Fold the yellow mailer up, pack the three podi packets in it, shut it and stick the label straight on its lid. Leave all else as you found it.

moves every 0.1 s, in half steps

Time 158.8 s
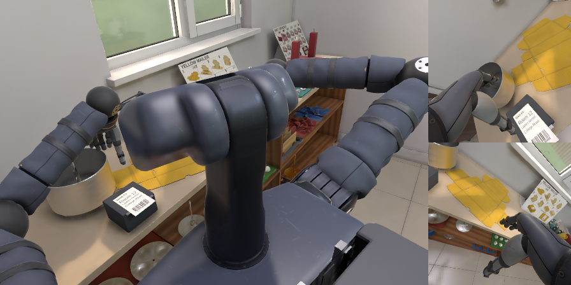C531 R517608445500600500437500577096t515488623i521606624m504606625r487607622l472604602e604556389 L420608422500600500563500423096t515512623i521394624m504394625r487393622l472396602e399589336

hold
R500496500 L500496500
R500488500e500490500 L500490500e500490500
R500478500e500478500 L500478500e500478500
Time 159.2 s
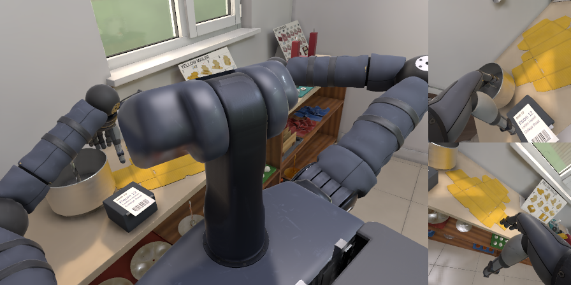C531 R517606445500600500437500577096t515488623i521606624m504606625r487607622l472604602e604555389 L420606422500600500563500423096t515512623i521394624m504394625r487393622l472396602e399588336

R501468498e500466500 L501468498e498468499
R501460498e500460500 L501460498e500460500
R498452499e500456500 L498452499e500456500
R498448499e498456499 L498448499e502452501
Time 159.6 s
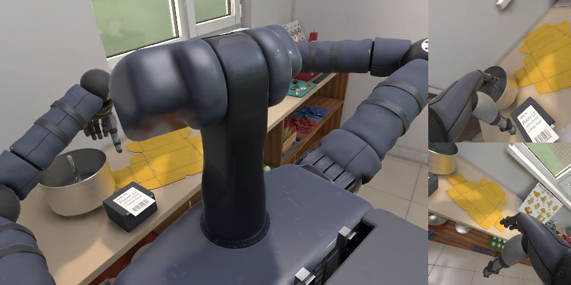C531 R517597445500600500437500577096t515488623i521606624m504606625r487607622l472604602e604547389 L420597422500600500563500423096t515512623i521394624m504394625r487393622l472396602e399580336

R500454500e500458500 L500452500e502456501
R500456500e500458500 L500456500e502458501
R500460500e500460500 L500460500e500460500
R500460500e500462500 L500460500e500460500
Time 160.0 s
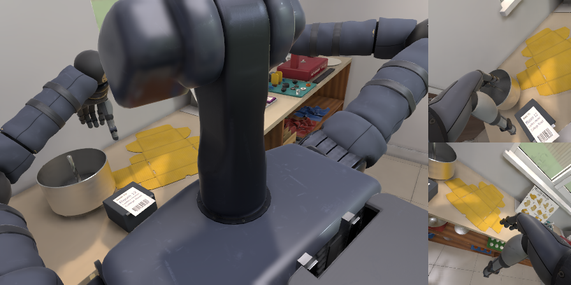C531 R517588445500600500437500577096t515488623i521606624m504606625r487607622l472604602e604537389 L420588422500600500563500423096t515512623i521394624m504394625r487393622l472396602e400570336

R500462500e500462500 L500462500e500462500
R500462500e500462500 L501464498e500462500
R501464498e500462500 L501464498e498464499
R501462498e500460500 L500460500e500460500
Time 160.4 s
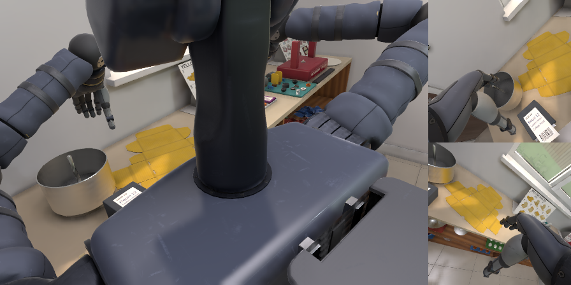C531 R517580445500600500437500577096t515488623i521606624m504606625r487607622l472604602e604529389 L420580422500600500563500423096t515512623i521394624m504394625r487393622l472396602e400562336

R500458500e500458500 L500458500e500458500
R500458500e500458500 L500458500e500458500
R500458500e500458500 L500458500e500460500
R498460499e500460500 L500460500e500460500
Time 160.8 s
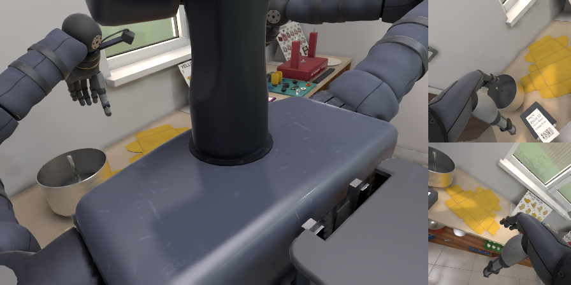C531 R517569445500600500437500577096t515488623i521606624m504606625r487607622l472604602e604520389 L420569422500600500563500423096t515512623i521394624m504394625r487393622l472396602e400552336

R500462500e500462500 L500462500e498462499
R500462500e500462500 L498462499e498462499
R500462500e500462500 L498462499e498462499
R501462498e500462500 L501462498e500462500
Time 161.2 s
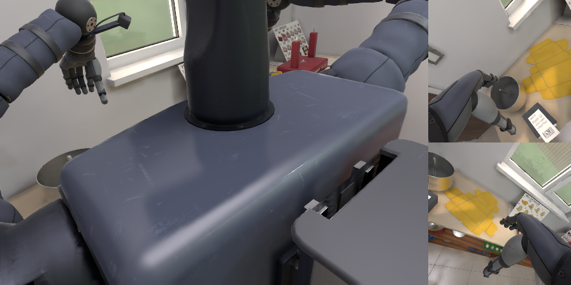C531 R517561445500600500437500577096t515488623i521606624m504606625r487607622l472604602e604511389 L420561422500600500563500423096t515512623i521394624m504394625r487393622l472396602e400544336

R501462498e500462500 L501462498e500462500
R498466499e499462502 L500466500e500464500
R498474499e501464503 L500474500e498470499
R500486500e502478501 L500486500e498482499
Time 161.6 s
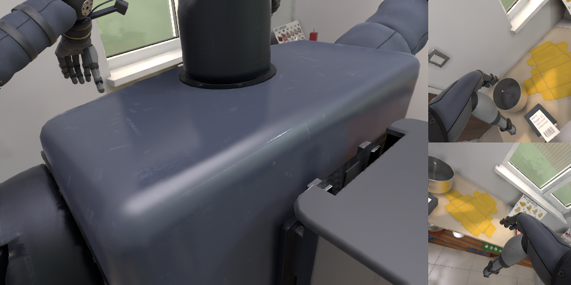C531 R517555445500600500437500577096t515488623i521606624m504606625r487607622l472604602e604503389 L420554422500600500563500423096t515512623i521394624m504394625r487393622l472396602e399536336

hold
R500498500
hold
hold
hold
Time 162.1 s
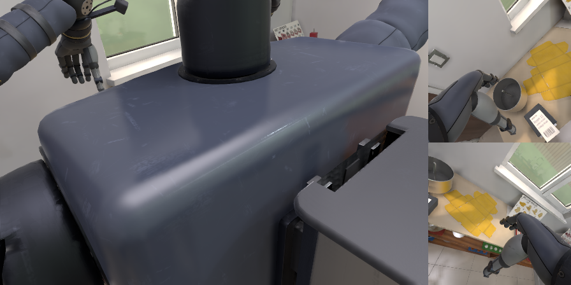C531 R517554445500600500437500577096t515488623i521606624m504606625r487607622l472604602e604502389 L420555422500600500563500423096t515512623i521394624m504394625r487393622l472396602e399535336

B500500499
B500500494
B500500487
L500498500 B500500478
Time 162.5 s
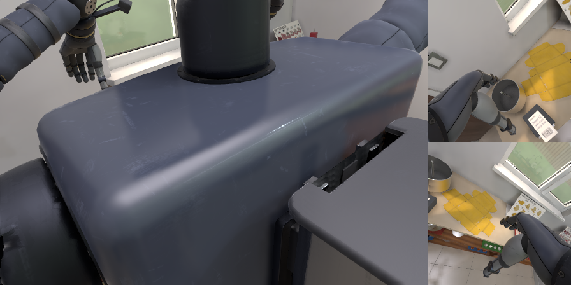C531 R521554445500600500439500579096t515488623i521606624m504606625r487607622l472604602e606502388 L423555424500600500561500421096t515512623i521394624m504394625r487393622l472396602e400535338

L502498501 B500500470
R504500500 B500500463
B500500456
L503500499 B500500450
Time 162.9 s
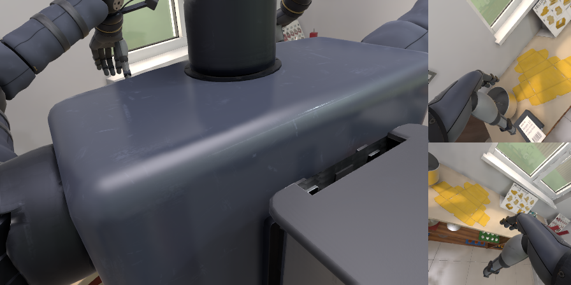C531 R539554443500600500449500586096t515488623i521606624m504606625r487607622l472604602e615502377 L439554434500600500551500414096t515512623i521394624m504394625r487393622l472396602e405535350

B500500444
B500500439
L503498499 B500500433
B500500429
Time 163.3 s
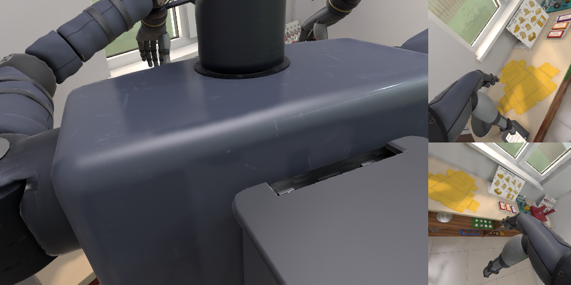C531 R566554435500600500466500594096t515488623i521606624m504606625r487607622l472604602e628502356 L467554445500600500534500406096t515512623i521394624m504394625r487393622l472396602e416535369

R504498497 B500500425
B500500422
B500500420
L500500500 B500500419
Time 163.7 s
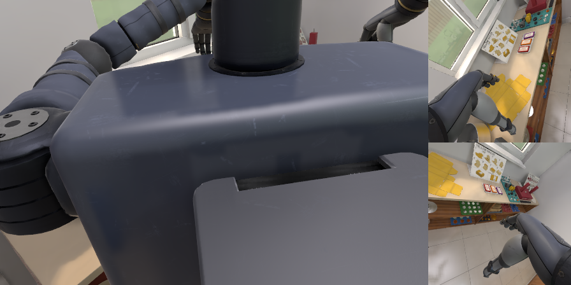C531 R597554418500600500489500599096t515488623i521606624m504606625r487607622l472604602e638503327 L503554451500600500510500401096t515512623i521394624m504394625r487393622l472396602e436535389

L500500500 B500500418
B500500417
B500500418
B500500420
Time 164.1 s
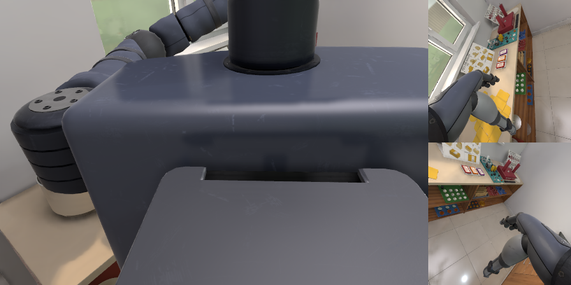C531 R624554393500600500515500599096t515488623i521606624m504606625r487607622l472604602e641503294 L542555449500600500485500401096t515512623i521394624m504394625r487393622l472396602e461535405

R498500499 B500500423
B500500426
B500500429
B500500434
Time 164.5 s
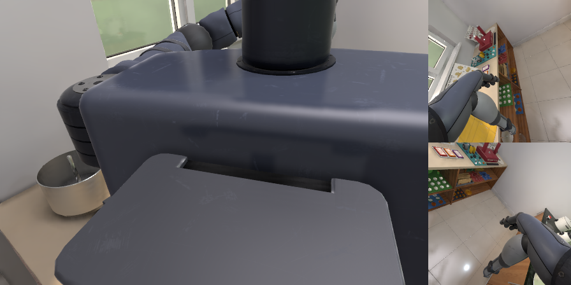C531 R642554365500600500536500593096t515488623i521606624m504606625r487607622l472604602e637503265 L574554438500600500464500407096t515512623i521394624m504394625r487393622l472396602e486535414

B500500439
B500500445
B500500451
R498498504 B500500457
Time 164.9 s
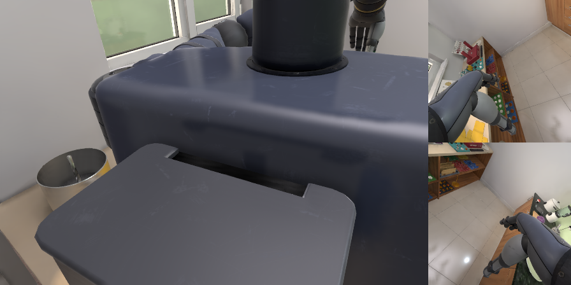C531 R651554343500600500551500586096t515488623i521606624m504606625r487607622l472604602e629503244 L596554426500600500449500414096t515512623i521394624m504394625r487393622l472396602e506535417

L496500503 B500500464
B500500472
B500500480
B500500488
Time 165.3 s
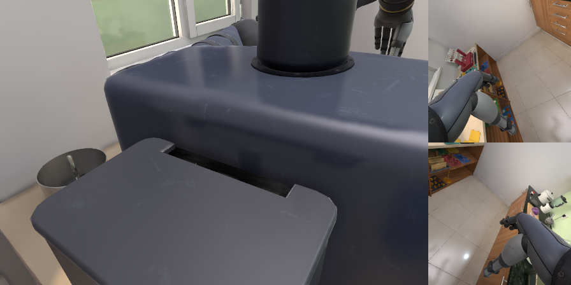C531 R654554333500600500557500582096t515488623i521606624m504606625r487607622l472604602e623502234 L605554420500600500443500418096t515512623i521394624m504394625r487393622l472396602e517535417

R498500504 L496500503 B500500495
B504500499
B511500500
R501500503 B519500501
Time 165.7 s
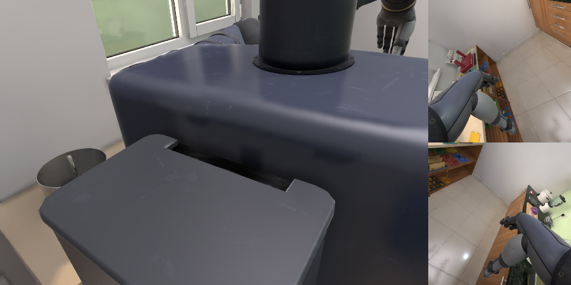C531 R655554333500600500558500581096t515488623i521606624m504606625r487607622l472604602e624502235 L607554421500600500442500419096t515512623i521394624m504394625r487393622l472396602e519535419

B527500501
B534500500
B541500500
B548500500
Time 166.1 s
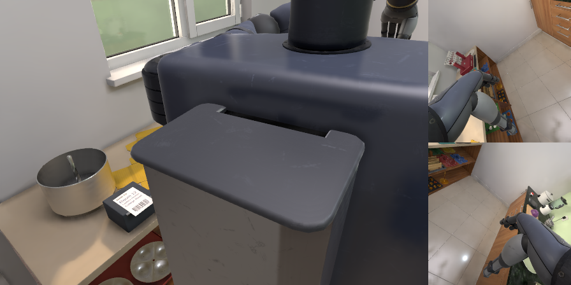C531 R663554345500600500558500581096t515488623i521606624m504606625r487607622l472604602e632502246 L615554432500600500442500419096t515512623i521394624m504394625r487393622l472396602e527535430

B553500500
B558500500
B562500500
B566500500
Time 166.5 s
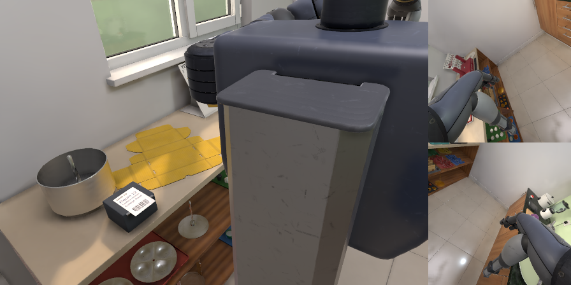C531 R678554365500600500558500581096t515488623i521606624m504606625r487607622l472604602e647502267 L630554453500600500442500419096t515512623i521394624m504394625r487393622l472396602e542535451

B568500500
B570500500
B570500500
B570500500
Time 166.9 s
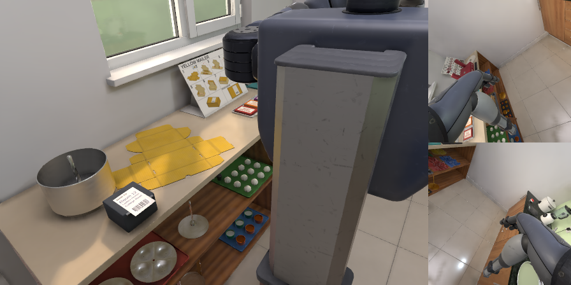C531 R698554394500600500558500581096t515488623i521606624m504606625r487607622l472604602e665502292 L650555481500600500442500419096t515512623i521394624m504394625r487393622l472396602e560535476

B569500500
B567500500
B564500500
B561500500
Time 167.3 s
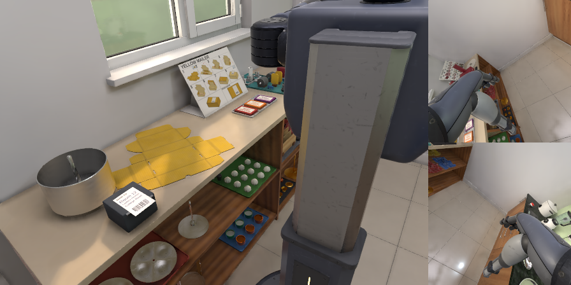C531 R713554415500600500558500581096t515488623i521606624m504606625r487607622l472604602e682502316 L665555502500600500442500419096t515512623i521394624m504394625r487393622l472396602e577535500

B556500499
B551500499
B545500500
B538500500
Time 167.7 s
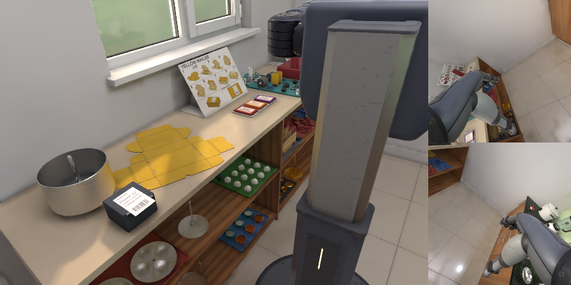C531 R728555435500600500558500581096t515488623i521606624m504606625r487607622l472604602e695502334 L680555523500600500442500419096t515512623i521394624m504394625r487393622l472396602e590535518

B531500500
L496496495 B524500500
B516500500
B507500500
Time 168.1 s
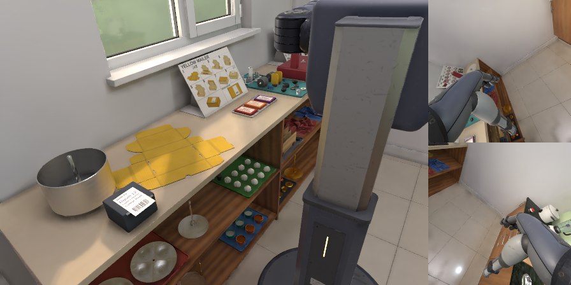C531 R733555443500600500558500581096t515488623i521606624m504606625r487607622l472604602e702502343 L685555530500600500442500419096t515512623i521394624m504394625r487393622l472396602e597535527

B502500502
B500500507
B499500514
B499500522
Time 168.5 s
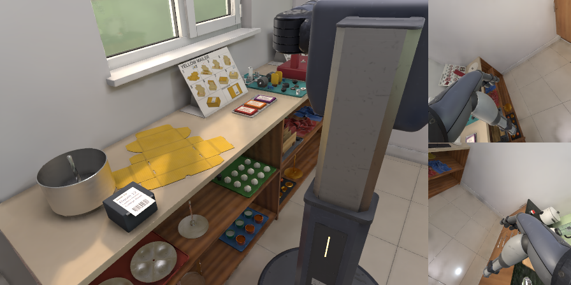C531 R732554446500600500556500583096t515488623i521606624m504606625r487607622l472604602e703502346 L681554532500600500444500417096t515512623i521394624m504394625r487393622l472396602e595535528

R499500506 L499502506 B500500529
B500500535
B500500541
B500500547
